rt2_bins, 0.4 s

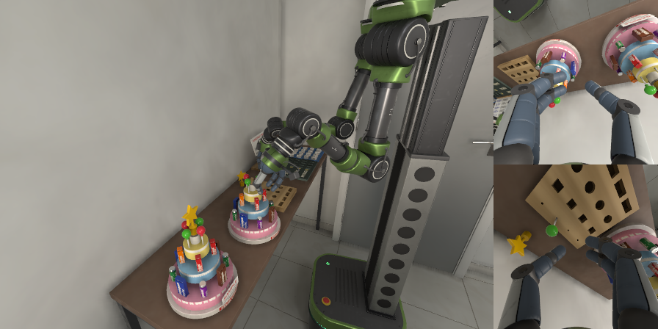R 538 27 988, 9 16 -98, -74 67 4, 29, tips 0 -24 146, 12 23 147, -12 23 146. L 402 442 1131, 29 -19 -94, 54 84 0, 27, tips 0 23 145, 12 -22 147, -12 -21 147. Base. Camera 230 1056 1514, 32 -85 -42, -94 -34 -5

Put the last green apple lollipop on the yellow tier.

0 144 114 108 125 132 131 196 128 128 128 128 128 128 128 128 128 128 128 128 128 128 128 200 128 128 128 128 128 128 128 128 128 128 128 128
